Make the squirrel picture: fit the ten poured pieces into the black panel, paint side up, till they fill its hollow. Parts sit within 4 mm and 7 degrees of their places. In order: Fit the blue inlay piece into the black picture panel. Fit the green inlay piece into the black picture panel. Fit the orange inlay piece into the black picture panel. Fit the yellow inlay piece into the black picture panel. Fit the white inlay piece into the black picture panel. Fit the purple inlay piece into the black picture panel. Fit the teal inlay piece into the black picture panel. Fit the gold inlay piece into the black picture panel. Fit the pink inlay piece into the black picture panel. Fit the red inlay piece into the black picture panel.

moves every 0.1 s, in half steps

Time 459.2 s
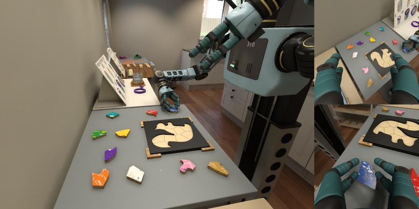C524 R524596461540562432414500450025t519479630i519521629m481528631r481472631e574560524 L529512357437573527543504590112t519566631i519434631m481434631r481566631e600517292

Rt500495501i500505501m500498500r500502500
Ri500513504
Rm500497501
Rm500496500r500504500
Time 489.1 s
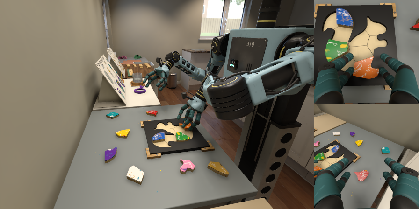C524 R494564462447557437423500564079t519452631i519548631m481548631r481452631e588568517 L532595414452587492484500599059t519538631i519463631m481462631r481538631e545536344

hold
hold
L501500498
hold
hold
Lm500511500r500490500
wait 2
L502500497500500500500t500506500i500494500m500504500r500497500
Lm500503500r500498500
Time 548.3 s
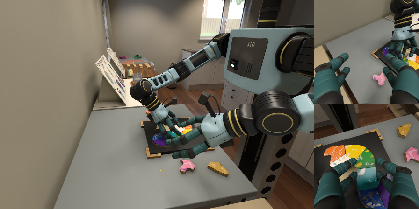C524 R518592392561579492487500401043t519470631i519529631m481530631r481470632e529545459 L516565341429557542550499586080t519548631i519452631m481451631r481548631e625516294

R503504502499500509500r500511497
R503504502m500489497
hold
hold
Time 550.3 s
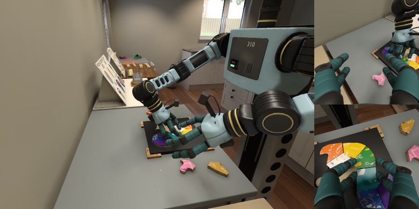C524 R519595392558581492487500401043t519470631i519529631m481530631r481470631e530546460 L516565341429557542550499586080t519548631i519452631m481451631r481548631e625516294

R506502501501500498500
R503502502
R502502504
hold
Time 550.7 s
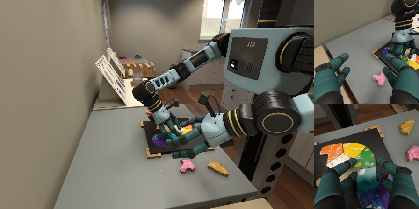C524 R519595392558581492487500401043t519470631i519529631m481530631r481470631e530546460 L516565341429557542550499586080t519548631i519452631m481451631r481548631e625516294

R501502503
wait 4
R503500502t500494500i500506500m500495499r500507498
Rm500496499r500506499
Rm500497500r500505499
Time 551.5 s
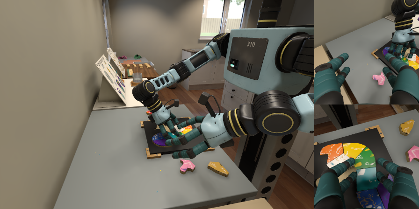C524 R519595392558581492487500401051t519466631i519533631m481530631r481470631e530546460 L516565341429557542550499586080t519548631i519452631m481451631r481548631e625516294

Rm500498500r500504499
Rm500499500r500503499
Rm500499500r500502499
Rm500501500r500502500
Rm500502500r500501500
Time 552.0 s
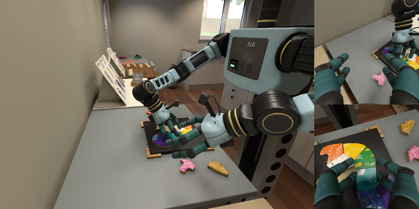C524 R519595392558581492487500401054t519465631i519535631m481531631r481468631e530546460 L516565341429557542550499586080t519548631i519452631m481451631r481548631e625516294

Rm500503500r500501500
Rm500503500r500500501
Rm500504500r500499500
R501498503m500504501r500498500
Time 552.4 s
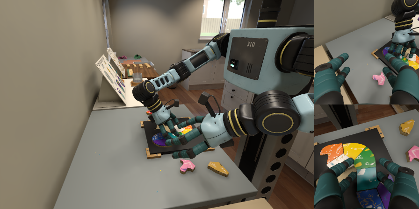C524 R519595392558581492487500401054t519465631i519535631m481533631r481468631e530546460 L516565341429557542550499586080t519548631i519452631m481451631r481548631e625516294

Rm500504501r500497500
Rm500504501r500497500
Rm500503500
Rm500503500
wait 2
Re496492500
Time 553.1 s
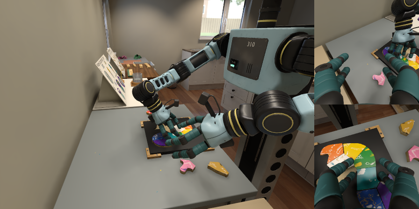C524 R519594392558581492487500401054t519465631i519535631m481537631r481465631e530546460 L516565341429557542550499586080t519548631i519452631m481451631r481548631e625516294

Re491484504
Rt500496500i500504500m500504500r500496500e486478504 Lt500501500i500499500r500501500
R501482503t500484500i500516500m500517499r500484500 L501488503
R502462501500502500500t500480500i500521500m500522499r500480500 L501474503
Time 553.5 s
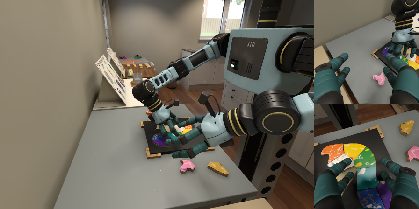C524 R519593392558581492487500401073t519454631i519544631m481546631r481456631e528543461 L515564341429557542550499586081t519549631i519452631m481451631r481548631e625516294

R507446495500510500500t500485500m500516499 L502452504
R514444487500522500500i500509500m500507500 L503434502
R524458475500538500500m500501500e495502529 L503422495
R531474462499552502500r500498500 L505418484499500502500
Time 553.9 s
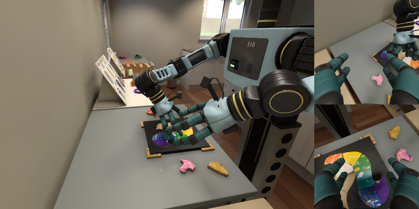C524 R521585388556582484472500404096t519444631i519556631m481557631r481445631e527542464 L516553340429558541550499586081t519549631i519451631m481451631r481548631e627516294

R537488456500562500500 L507438465
R537494452498566499500 L509464448
R537498452498568499500 L511488444
R537500452500568500500 L510496450e517512507
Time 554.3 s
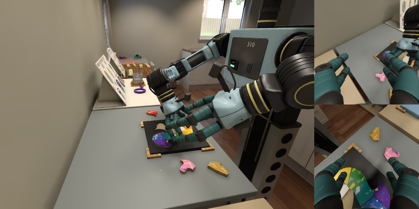C524 R527584379545582465438500422096t519444631i519556631m481557631r481444631e528547470 L517547332429557541550500586081t519549631i519451631m481451631r481548631e631516295

R537500452499568502500 L507498467
R536500454499568502500
R536500454497568501500
R536500454498568499500
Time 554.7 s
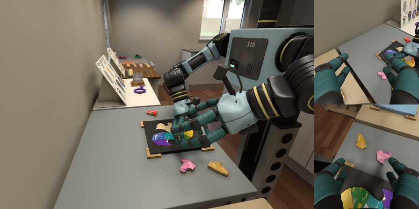C524 R532584371527583450412500453096t519444631i519556631m481557631r481443631e530551473 L518547329429557541550500586081t519549631i519451631m481451631r481548631e633518296

R537500452498566499500
R537500452500566500500
R536498454499566502500
R538498455499568502500
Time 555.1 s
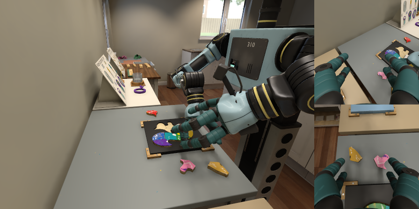C524 R537584362506583444400500490096t519444631i519556631m481557631r481444631e533555469 L518547329429557541550500586081t519549631i519451631m481451631r481548631e633518296

R537498456499568502500
R535498455499568502500
R535500455502568501500e538512425
R535502455502568501500e544508419
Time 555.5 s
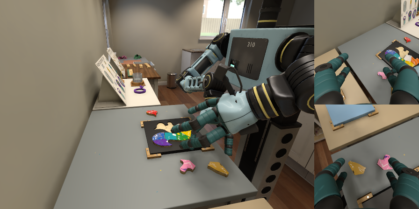C524 R543584354484583447405501530096t519444631i519556631m481557631r481444631e539558458 L518547329429557541550500586081t519549631i519451631m481451631r481548631e632518296

R535506460499564502500e547506423
R532512465499558502500e543500430
R524522475499544502500e524490447
R516532484501530503500e508482463
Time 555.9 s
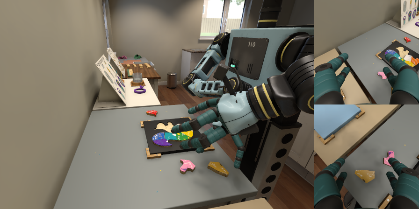C524 R547587348467583455419500559096t519444631i519556631m481557631r481444631e546558446 L518547329429557541550500586081t519549631i519451631m481451631r481548631e632517296

R508528493e499486481
R504518500500506500500e499492490
hold
R501500503
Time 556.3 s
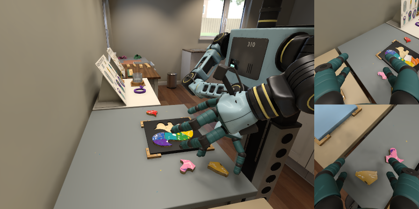C524 R548590347465583456422500563096t519444631i519556631m481557631r481444631e545556444 L517547329429557541550500586081t519549631i519451631m481451631r481548631e632517296

hold
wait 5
L501498505
hold
hold
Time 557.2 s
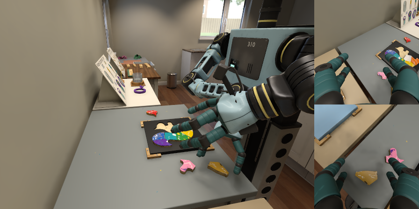C524 R548590347465583456422500562096t519444631i519556631m481557631r481444631e545556444 L517547329429557541550500586081t519549631i519451631m481451631r481548631e632517296

hold
R503510502t500504500i500497500m500496500r500504500
R503522502500502500500t500512500i500489500m500487500r500512500
R503530502t500512500i500489500r500512500
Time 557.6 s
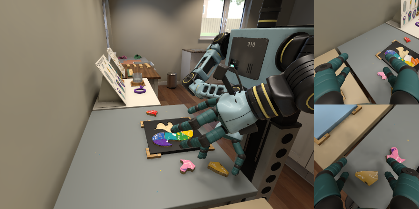C524 R548593347465583457422500563082t519452631i519550631m481549631r481450631e546557444 L517547329429557541550500586081t519549631i519451631m481451631r481548631e632517296

R501532503t500512500i500489500m500488500r500512500
R501526503t500505500i500489500m500489500r500511500
R501520503t500505500i500496500m500495500r500505500
Rt500504500i500496500m500495500r500505500
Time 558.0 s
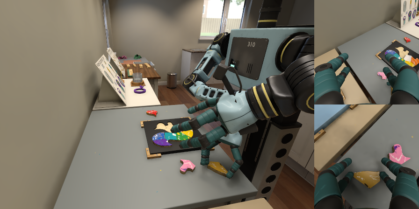C524 R548597347465583457422500563064t519460631i519541631m481540631r481460631e547558445 L517547329429557541550500586081t519549631i519451631m481451631r481548631e632517296

R503506502t500502500i500497500m500496500
Rt500508499i500486498m500485498r500515498
Rt500515497i500475495m500474495r500526495
Rt500514498i500477496m500473495r500527495
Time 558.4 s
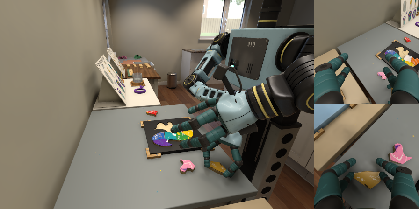C524 R548598347465583457422500563035t519472629i519524629m481538631r481462631e547559445 L517547329429557541550500586081t519549631i519451631m481451631r481548631e632517296

R501498503t500494501i500509501m500499500r500502500
Rm500498500
hold
hold
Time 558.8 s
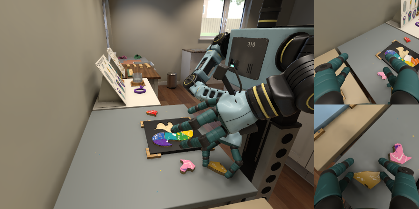C524 R548598347465583457422500563055t519464631i519535631m481539631r481461631e547559445 L517547329429557541550500586081t519549631i519451631m481451631r481548631e632517296

R502484501t500497500i500504500m500498500r500502500
R501466503t500498500r500503500
R498442508m500497501e487482495
R489432519e477482503
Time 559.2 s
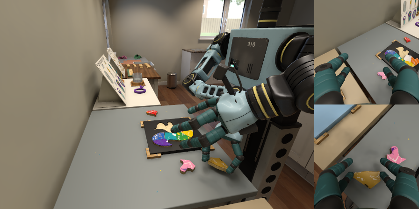C524 R547591348465583457422500563059t519462631i519538631m481540631r481461631e546558445 L517547329429557541550500586081t519549631i519451631m481451631r481548631e632517296

R472442549498502499500e467490534
R453462577m500496500e458502568 L501500503
R438482600498502496500r500504500e458508598
R430492610498502496500e461508612
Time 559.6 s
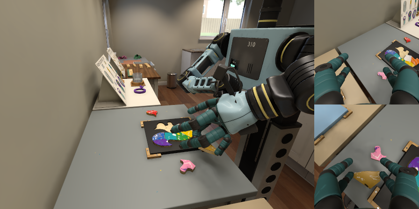C524 R540585360466583455423502563060t519462631i519538631m481539632r481461631e540557454 L517547329429557541550500586081t519549631i519451631m481451631r481548631e632517296

R429498611498502496500e468504620
R431500612498502496500m500496499e476500622
R432500611e485494623
R431500612498500496500m500495499r500505500e494488623
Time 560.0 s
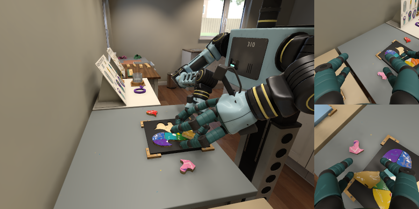C524 R528585379467582454423505564060t519462631i519538631m481539631r481461631e535557476 L517547329429557541550500586081t519549631i519451631m481451631r481548631e632517296

R429500611e501480623
R432502611498502496500e507476620
R437508602498502496500e514474607
R446514589e519476592
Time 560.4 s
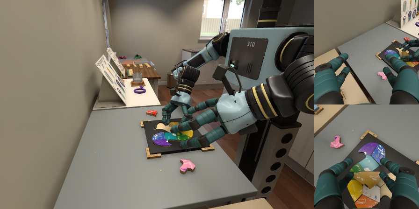C524 R516585397469582452423508564060t519462631i519538631m481539631r481461631e536554497 L517547329429557541550500586081t519549631i519451631m481451631r481548631e632517296

R461524563e519484564
R478532538m500495500r500506500e516494537
R492528518
hold
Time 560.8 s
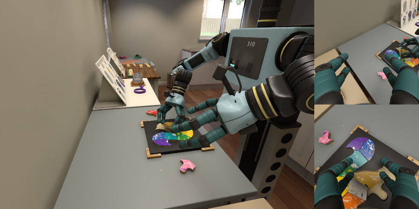C524 R512590404469582452424509564060t519462631i519538631m481539631r481461631e539552505 L517547329429557541550500586081t519549631i519451631m481451631r481548631e632517296

hold
Rm500494500
Rr500506500
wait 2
R500500500498502499500
R500504500498504499500m500493500
R500508500
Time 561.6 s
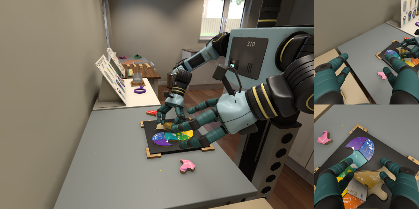C524 R512591404469582453424509565060t519462631i519538631m481539631r481461631e540552505 L517547329429557541550500586081t519549631i519451631m481451631r481548631e632517296

R500512500
R502512501
R502508501r500507499
R501504503
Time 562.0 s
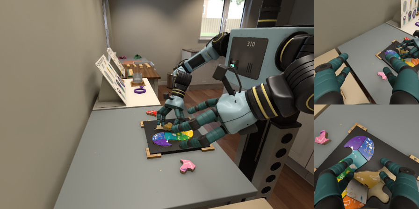C524 R512593403469582453425509565060t519462631i519538631m481539631r481461631e540553505 L517547329429557541550500586081t519549631i519451631m481451631r481548631e632517296

R501502503m500493499
hold
hold
hold
Rt500494500i500506500m500499500r500501500
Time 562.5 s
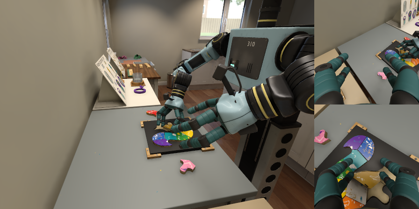C524 R512593404469582453425509565060t519462631i519538631m481539631r481461631e540553505 L517547329429557541550500586081t519549631i519451631m481451631r481548631e632517296

R502496501m500500501r500499500
Rm500501500
Rm500501500r500499500
Rm500502500r500498500
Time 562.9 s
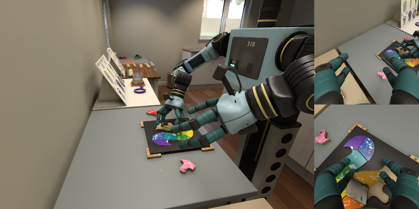C524 R512593403469582453425509565071t519456631i519543631m481540631r481460631e540553505 L517547329429557541550500586081t519549631i519451631m481451631r481548631e632517296

Ri500501500m500503500r500497500
Rm500503500r500496500
Rm500503500
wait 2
R502482504
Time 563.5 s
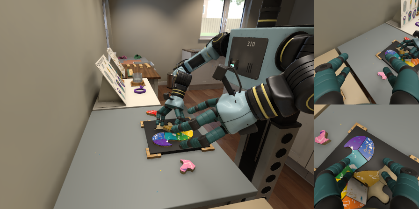C524 R512593403469582453425509565071t519456631i519544631m481544631r481456631e540553505 L517547329429557541550500586081t519549631i519451631m481451631r481548631e632517296

R502468504
R501470503
R500484500
R497494489
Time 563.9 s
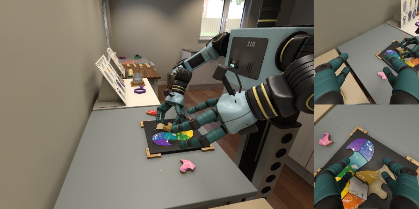C524 R512588403469582453425509565071t519456631i519544631m481544631r481456631e539552505 L517547329429557541550500586081t519549631i519451631m481451631r481548631e632517296

R494498478
R492498470
R490500469
R494500478
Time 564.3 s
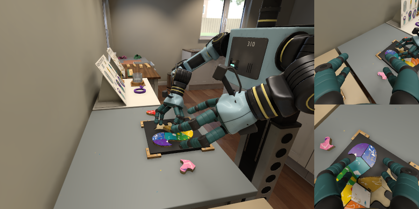C524 R510588398469582453425509565071t519456631i519544631m481544631r481456631e538553500 L517547329429557541550500586081t519549631i519451631m481451631r481548631e632517296

R499504490
R501512498
R501520503
R501522503
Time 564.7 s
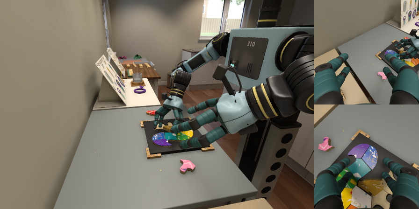C524 R510591397469582453425509565071t519456631i519544631m481544631r481456631e538554499 L517547329429557541550500586081t519549631i519451631m481451631r481548631e632517296

R502518504
R504512505
R506504506
R508500507
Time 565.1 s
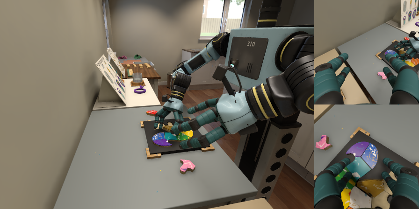C524 R510593398469582453425509565071t519456631i519544631m481544631r481456631e539555499 L517547329429557541550500586081t519549631i519451631m481451631r481548631e632517296

R508498507
R508500507
R508500507
Re495496504
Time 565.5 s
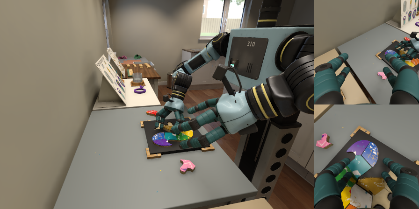C524 R511593398469582453425509565071t519456631i519544631m481544631r481456631e539555500 L517547329429557541550500586081t519549631i519451631m481451631r481548631e632517296

R504496505
R499480502
R499468502
R503470511
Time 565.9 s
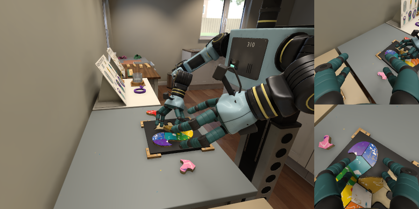C524 R511590399469582453425509565071t519456631i519544631m481544631r481456631e538554500 L517547329429557541550500586081t519549631i519451631m481451631r481548631e632518296

R509482524
R513494533
R511498534
R507500525
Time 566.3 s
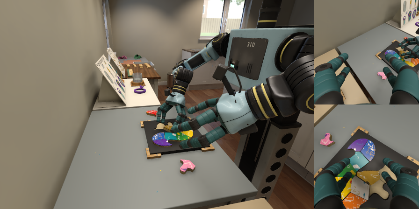C524 R513588404469582453425509565071t519456631i519544631m481544631r481456631e539553504 L517547329429557541550500586081t519549631i519451631m481451631r481548631e632518296

hold
hold
hold
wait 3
R499498497
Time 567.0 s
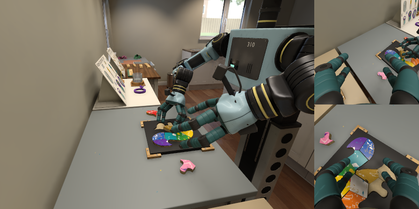C524 R513588404469582453425509565071t519456631i519544631m481544631r481456631e540553506 L517547329429557541550500586081t519549631i519451631m481451631r481548631e632518296

R495498493
R491498488
R491498488
R495500493
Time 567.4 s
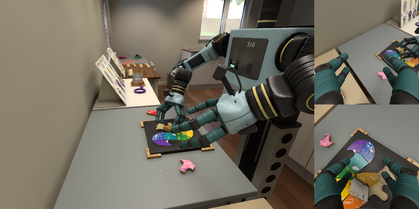C524 R511588402469582453425509565071t519456631i519544631m481544631r481456631e539553504 L517547329429557541550500586081t519549631i519451631m481451631r481548631e632518296

R498504499
R502512501
R501518503
R502520501
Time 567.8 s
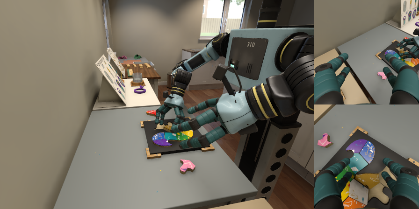C524 R511590402469582453425509565071t519456631i519544631m481544631r481456631e539554503 L517547329429557541550500586081t519549631i519451631m481451631r481548631e632518296

R502518501
R505512503
R506506501
R508500502
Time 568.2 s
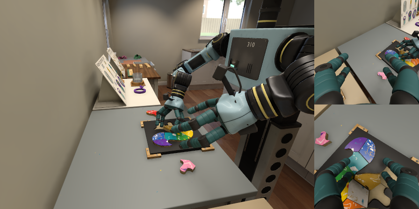C524 R511593402469582453425509565071t519456631i519544631m481544631r481456631e540554503 L517547329429557541550500586081t519549631i519451631m481451631r481548631e632518296

R509500501
R509498501
R509500501
hold
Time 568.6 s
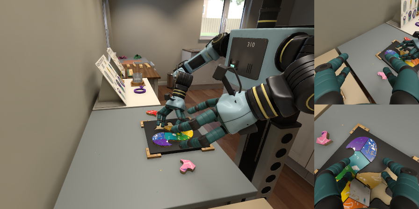C524 R513593401469582453425509565071t519456631i519544631m481544631r481456631e540555503 L517547329429557541550500586081t519549631i519451631m481451631r481548631e632518296

R503496502e496494500
R499480502e491488499
R495466504e488484500
R499470509e494488503
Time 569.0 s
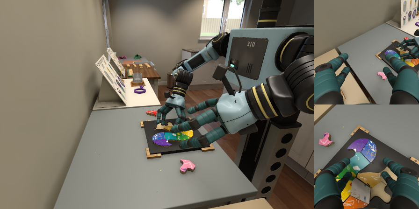C524 R512589402469582453425509565071t519456631i519544631m481544631r481456631e539553503 L517547329429557541550500586081t519549631i519451631m481451631r481548631e632517296

R505484512e498492508
R505494515
R504498516
hold
